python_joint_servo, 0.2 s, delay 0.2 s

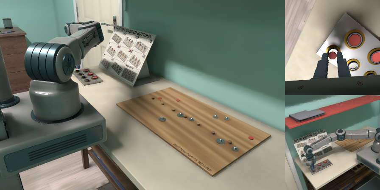R joints -43 86 78 49 -79 83 53, 340 639 46, 1 0 -100, 62 -79 0, 17. Torso joints 512. Base. Camera -82 -683 484, 52 74 -43, 83 -56 2
arm.servo_j([-0.759, 1.500, 1.361, 0.853, -1.385, 1.456, 0.927])
arm.gripper.move(0.017)
torso.move(0.512)
base.move(0.000, 0.000, 0.000)

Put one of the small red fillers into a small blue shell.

arm.servo_j([-0.756, 1.512, 1.350, 0.862, -1.388, 1.437, 0.933])
arm.gripper.move(0.014)
